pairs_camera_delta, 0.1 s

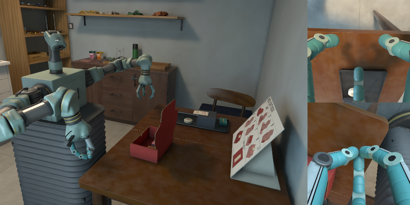R -255 202 877, 21 89 40, -81 -6 58, 3, tips 0 -9 146, 8 4 147, -8 5 146. L -60 -43 1540, -4 94 35, -20 -35 92, 67, tips 0 42 146, 36 -21 147, -36 -21 146. Base. Camera 620, 4 -94 -34

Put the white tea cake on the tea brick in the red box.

R: position x=+0 y=+0 z=-1 grip=+1 index index_x=+0 index_y=+0 index_z=+0 middle middle_x=+0 middle_y=+0 middle_z=+0 | L: position x=+0 y=+0 z=-1 rotation rx=+0.0 ry=+0.1 rz=+0.0 grip=+1 thumb thumb_x=+0 thumb_y=+0 thumb_z=+0 index index_x=+0 index_y=+0 index_z=+0 middle middle_x=+0 middle_y=+0 middle_z=+0 | base forward=+0 left=+2 turn_left=-0.2
